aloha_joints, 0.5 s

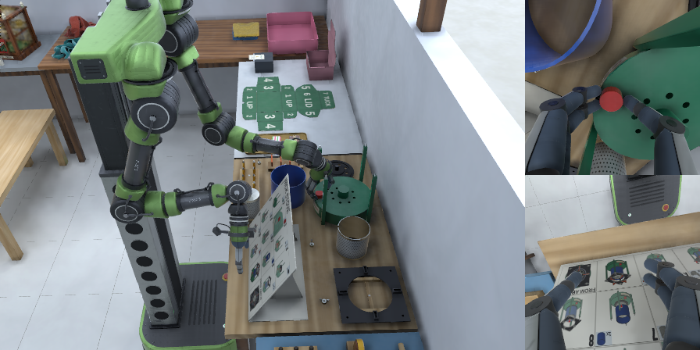R joints -1 -29 129 -41 -101 -92, 270 -289 139, 0 0 -100, 9 100 0, 87, tips 0 -53 146, 12 52 147, -12 52 147. L joints -24 13 79 -31 -66 -127, 571 60 83, 0 0 -100, 92 39 0, 31, tips 0 24 145, 12 -24 147, -12 -23 147. Torso joints 727. Base. Camera 355 -1271 1327, 0 76 -65, 100 -3 -4
[-0.416, 0.227, 1.379, -0.537, -1.146, -2.217, 0.24, 0.000, 0.024, 0.145, 0.012, -0.024, 0.147, -0.012, -0.023, 0.147, -0.014, -0.506, 2.243, -0.712, -1.763, -1.601, 0.69, 0.000, -0.053, 0.146, 0.012, 0.052, 0.147, -0.012, 0.052, 0.147, 0.727, 0.000, 0.000, 0.000]

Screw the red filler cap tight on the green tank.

[-0.451, 0.405, 1.121, -0.685, -1.656, -1.400, 0.21, 0.000, 0.021, 0.145, 0.012, -0.020, 0.147, -0.012, -0.020, 0.146, -0.014, -0.506, 2.244, -0.712, -1.763, -1.601, 0.70, 0.000, -0.053, 0.146, 0.012, 0.052, 0.147, -0.012, 0.052, 0.147, 0.727, 0.000, 0.000, 0.000]
